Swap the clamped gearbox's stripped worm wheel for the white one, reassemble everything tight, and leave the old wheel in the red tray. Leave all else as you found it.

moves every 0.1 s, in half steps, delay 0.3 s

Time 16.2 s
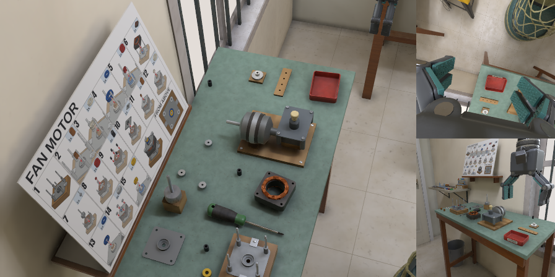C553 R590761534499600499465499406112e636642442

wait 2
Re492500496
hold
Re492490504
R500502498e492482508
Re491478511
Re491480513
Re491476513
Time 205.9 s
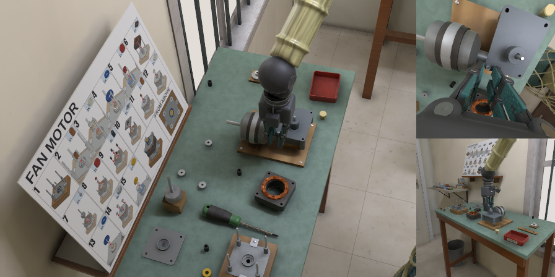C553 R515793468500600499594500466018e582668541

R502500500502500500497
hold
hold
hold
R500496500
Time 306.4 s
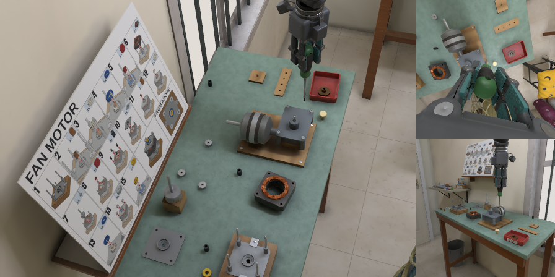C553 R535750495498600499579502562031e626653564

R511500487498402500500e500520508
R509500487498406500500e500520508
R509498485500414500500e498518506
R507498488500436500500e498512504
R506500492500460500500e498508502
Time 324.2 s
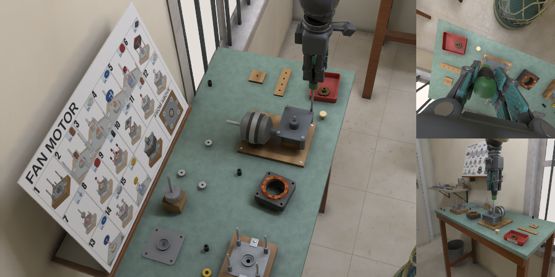C553 R540755489502600501462501407031e623687574

R500504500502604500500
R500504500502602500500e504492500
R500504500502602500500e502498500
R500504500502598500500
R500496500502564500500
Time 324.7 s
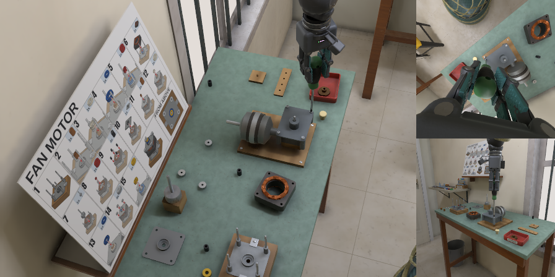C553 R540755489502600498402501481031e624685574

R500490498502522500500
R500488498502468500500e496500498
R500492498500424500500e494508498
R500496500500404500500e496510500
R500498500500400500500
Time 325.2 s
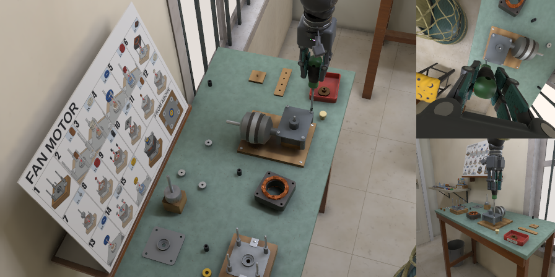C553 R540753489501600497405501532031e625683574

R502500498500398500500e494508498
R502498498500396500500
R502500498500394500500e496510500
R500498500500396500500
R500500500500396500500e498514502
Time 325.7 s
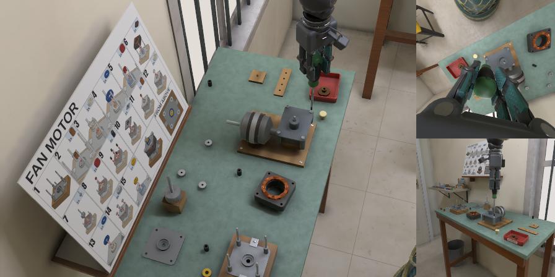C553 R540753489502600499417501445031e623685574

R500498500500396500500
R500500500500398500500e500510502
R500498500500400500500
R500500500500398500500e502508502
R500500498500398500500
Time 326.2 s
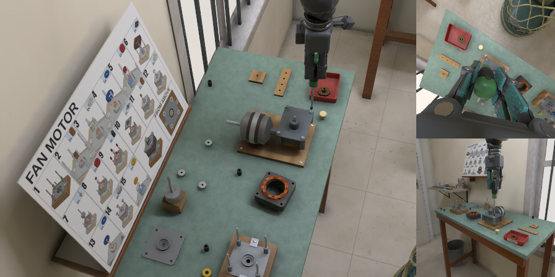C553 R540753490501600502500502400031e623687574

R500500498500400500500e504510504
R498498500500400500500
R500500500500398500500e506508504
R500498500498400500500e506512504
R500500498498400500500
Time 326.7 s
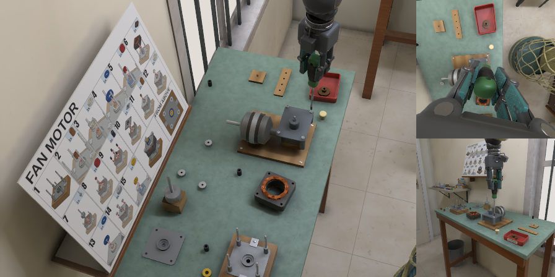C553 R540753490499600502581503442031e623689575

R500498498500400500500e504508504
R500498498500398500500
R500500498500398500500e502510502
R500500500500400500500
R500502500500400500500e502510502
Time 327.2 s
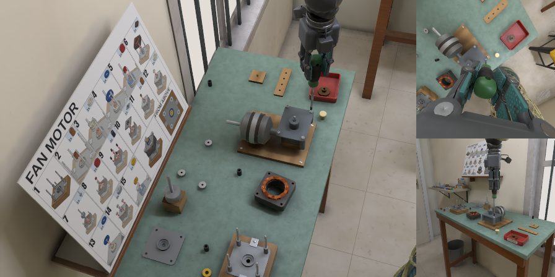C553 R540753490497600501595503532031e625691576

R498502498500402500500
R500508498500432500500e500514502
R500510498e500514502
R500510500498494500500e504504502
R500504500500500500500e500500500
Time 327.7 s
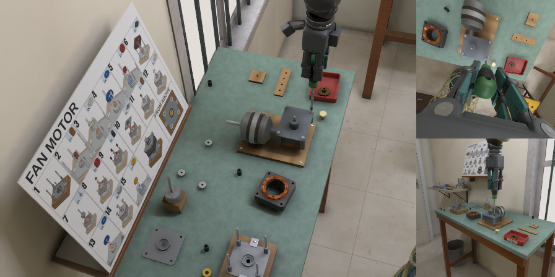C553 R539753490497600499532502595031e625693576

hold
hold
R500504500500542500500
R500504500500584500500e498496498
R500504500500602500500
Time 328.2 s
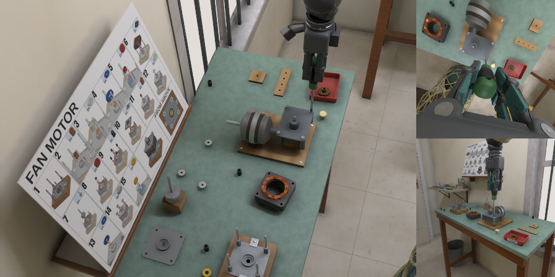C553 R539755490497600498527503596031e625695576

R500504500502602500500e496498498
R500504500502602500500
R500504500502602500500e496496498
R500504500502604500500
R500504500502604500500e496494498
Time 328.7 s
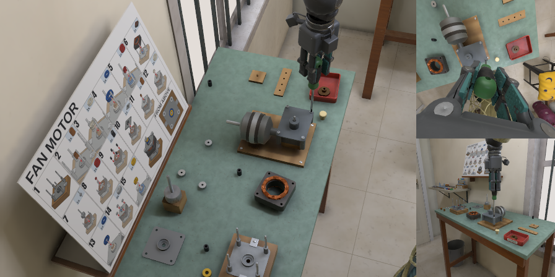C553 R540755490497600500587503550031e625694576

R500504500502604500500
R500504500502602500500e496496498
R500504500502602500500
R500504500502602500500e494496496
R500504498502602500500
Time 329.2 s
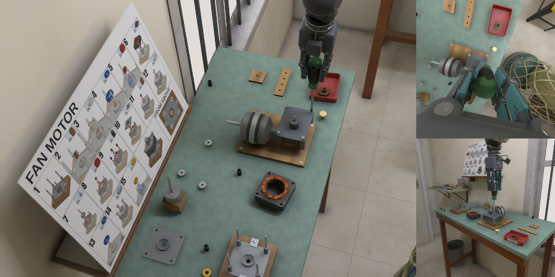C553 R540755490499600502591502458031e624691575

R500504498502602500500e496498498
R500504500502604500500
R500504500502604500500e498494498
R498504500502604500500
R500504500502606500500e498498498
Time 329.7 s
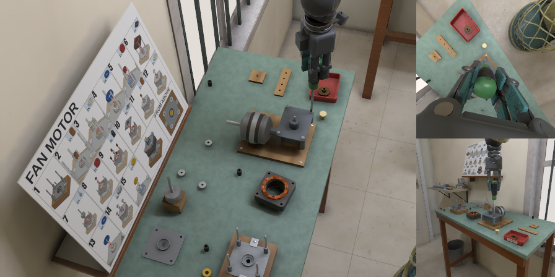C553 R540755489501600501518501402031e623690575

R500504500502606500500
R500504500502606500500e502494500
R500504500502606500500
R498504500502604498500e502492500
R498504500502602498500e500498500
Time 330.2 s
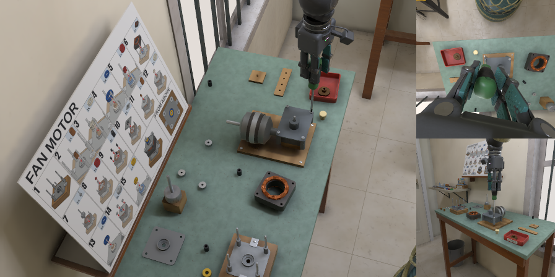C553 R540755489502600499429501430031e623688575

R500504498502602500500
R500502500502598500500e504490500
R500496500502566500500
R500490500502520500500
R500488498502466500500e498498500
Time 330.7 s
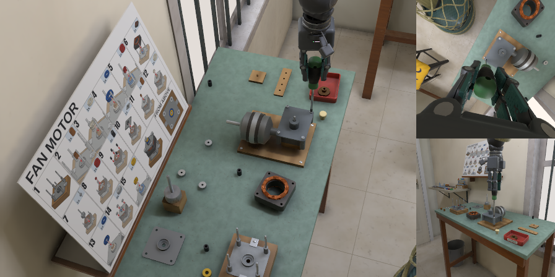C553 R539755489501600497402501518031e624686574

R502492498500424500500e494508498
R500496498500404500500e496508500
R500498500500400500500
R502500498500398500500e496508500
R502498498500396500500
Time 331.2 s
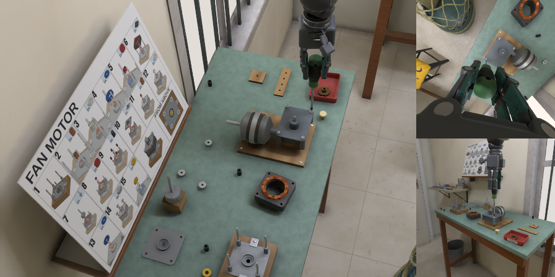C553 R540753489501600498400501499031e624686574

R500500498500396500500e496510500
R500500500500394500500
R500500500500396500500e498508500
R500498500500396500500e498514502
R502500500500398500500
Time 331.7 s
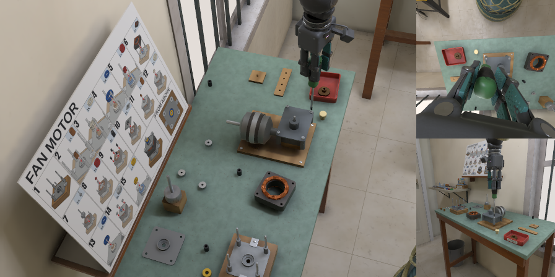C553 R540753489502600500444501417031e623687574

R500500500500398500500e502506502
R500498500500400500500
R500498500500400500500e502510502
R500498500500398500500
R500500498500398500500e502510502
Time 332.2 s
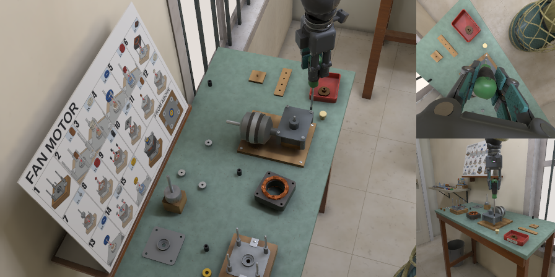C553 R540753490500600502537502407031e623689575

R500498498500400500500
R500500500500400500500e506508504
R500500500500400500500
R500500498500398500500e504512504
R498498498500400500500
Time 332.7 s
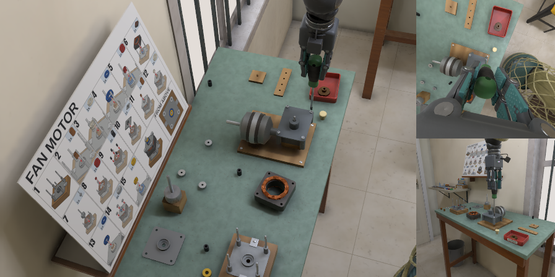C553 R540753490498600502597503476031e624691575

R500500500500400500500e504512504
R500498500498398500500
R500502498498398500500e504506502
R500504498500402500500e500508500
R498506498500434500500
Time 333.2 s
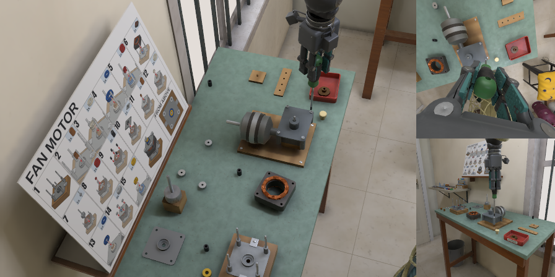C553 R540753490497600500576503565031e625694576

R500510498500474500500
R500510498500494500500
R500504500
hold
hold
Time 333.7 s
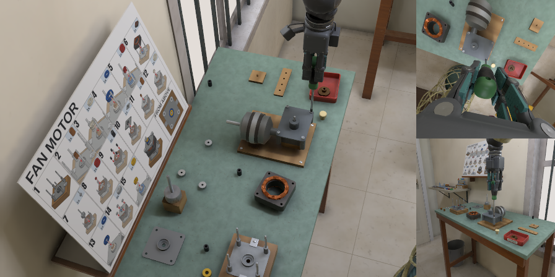C553 R540755490497600498527503596031e625695576

R500502500502542500500e498504500
R500504500502586500500
R500504500502602500500e496498498
R500504500502602500500
R500504500502604500500e496494498
R500504500502604500500
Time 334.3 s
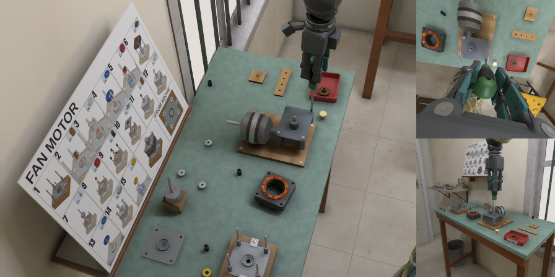C553 R540755490497600499555503584031e625695576

R500504500502604500500e496494498
R500504500502602500500e496498498
R500504500502602500500
R500504500502604500500e496494498
R500504500502604500500e496498498
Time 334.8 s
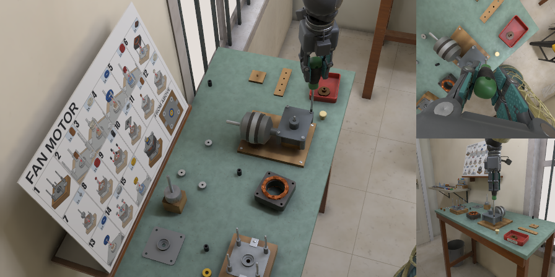C553 R540755490498600501600502504031e624693576

R500504498502602500500e494500498
R500504498502602500500
R500504500502602500500e498492498
R500504500502602500500e498498498
R500504500502604500500
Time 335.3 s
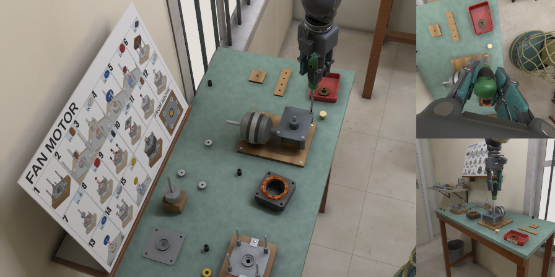C553 R540755490500600502562501421031e623692575

R500504500502604500500e498492498
R500504498502606500500e498496498
R498504498502606500500e498496498
R498504500502608500500e500498500
R500504500502608500500
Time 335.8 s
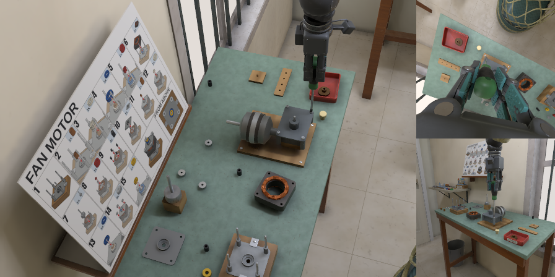C553 R540755489501600500471501404031e623690575

R500504500502606500500e504496502
R500504500502602500500
R500504500502602500500e502496500
R500502500502598500500
R500496500502566500500
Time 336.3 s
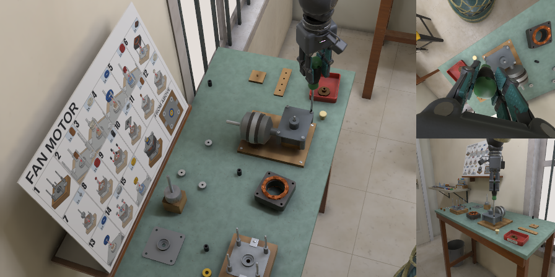C553 R540755489501600498404501471031e623689575

R500488500500522500500
R500488500500466500500e498502498
R500492498500422500500e494508498
R500498498500402500500e494506498
R500498498500398500500e494506498
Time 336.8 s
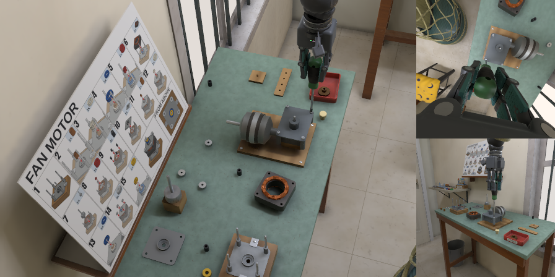C553 R540754489500600497407501535031e625686575

R502498498500396500500e494510498
R502498500500396500500
R500500500500398500500e494508498
R500500498500398500500
R500500498500396500500e496510500
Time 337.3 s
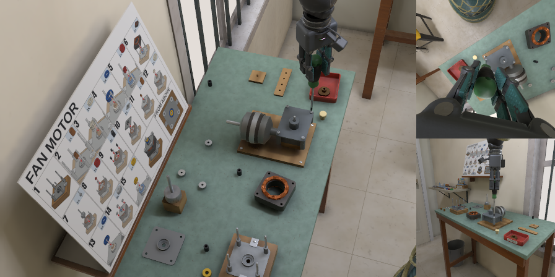C553 R540753489502600499412501452031e623688575

R500498500500396500500
R502500500500398500500e502506502
R500498500500398500500e502508502
R500498500500398500500
R500498500500398500500e504506504
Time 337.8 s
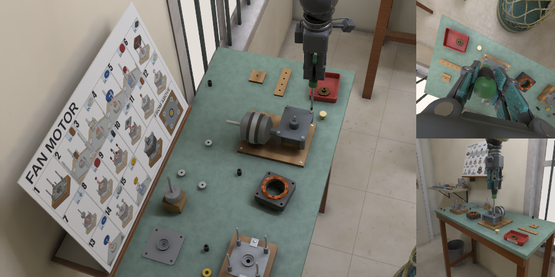C553 R540753489501600501489501401031e622690575

R500500500500398500500
R500502500498398500500e504514504
R500504498498408500500
R500510498500446502500
R500512500500480502500
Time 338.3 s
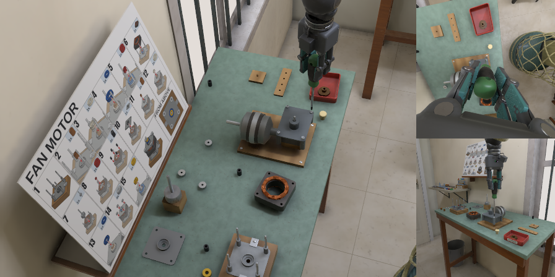C553 R540753490499600503576502435031e623691575

hold
hold
R500502498502508500500
R500504498502542500500e496502498
R500506498502580500500
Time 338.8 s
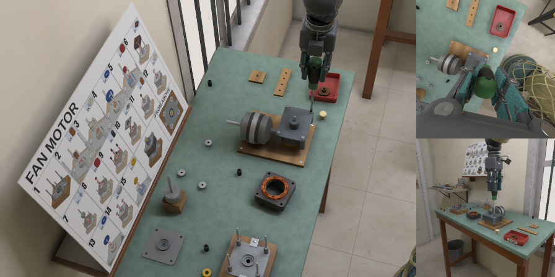C553 R540755490498600501596502474031e624693576

R500506500502600500500e496498498
R500506500500604500500e496502498
R500506500502606500500
R500506500502606500500e494496496
R498506498502606500500
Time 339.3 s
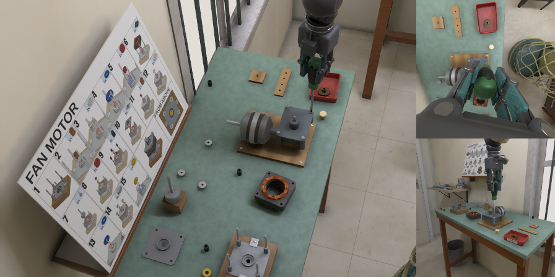C553 R540755489499600502572502431031e623693575

R498506500502606500500e496500498
R498506500502606500500
R500506500502602500500e500500500
R500506500502568500500
R500506500502528500500
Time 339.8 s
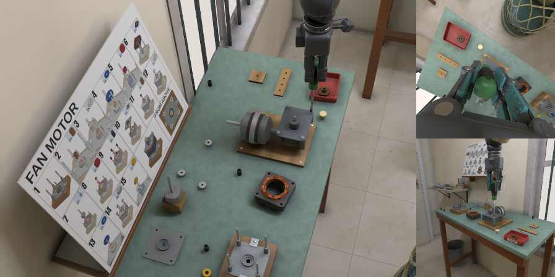C553 R540755489501600501483501401031e622691575

hold
hold
R500506500502532500500
R500506500500560500500
R500506500500570500500e502500500
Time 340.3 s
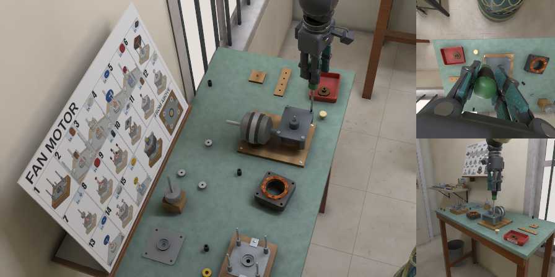C553 R540755489502600500439501421031e623691575

R500506500502566500500
R500506500502544500500
hold
R500506500502508500500
hold
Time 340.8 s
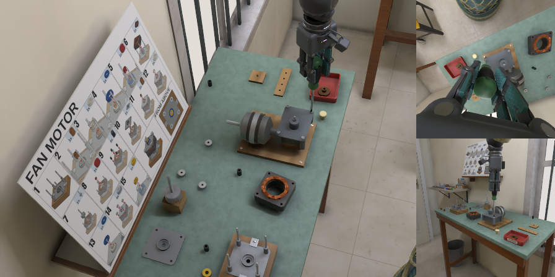C553 R540755489501600499411501455031e623690575

hold
R500492500500496500500
R500480500500484500500e500500500
R498478500502448500500e496498498
R498488500500414500500e496502498
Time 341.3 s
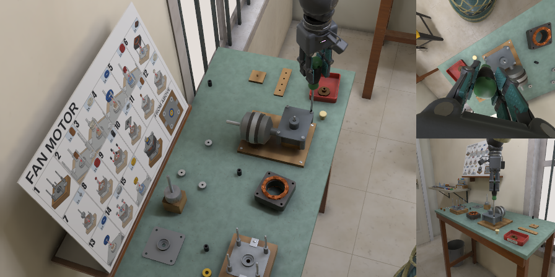C553 R540755489501600498408501461031e623689575

R494496500500400500500e494508498
R492498502500398500500
R490500503500398500500e494504498
R488498503500400500500e492512498
R486498505500400500500e494508498
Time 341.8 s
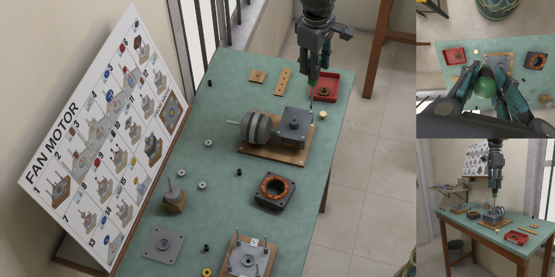C553 R539752490502600500443501418031e623690575

R482500505500400500500e494504498
R482500505500400500500e494506498
R482500505500402502500e494510498
R482500507500402502500e496506498
R482498507500402500500e496504498
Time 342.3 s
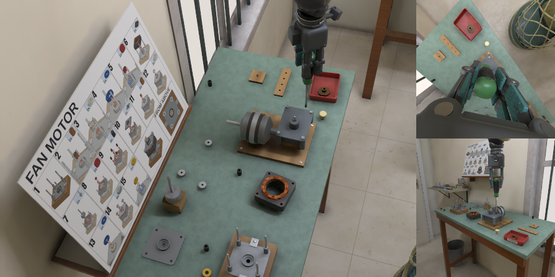C553 R536752491501600502534501406031e621692574

R482498505500402500500e496506498
R482500505500402500500e494510498
R482500505500402500500e494510498
R482500505500400500500e494508498
R484498503500402502500e496508498
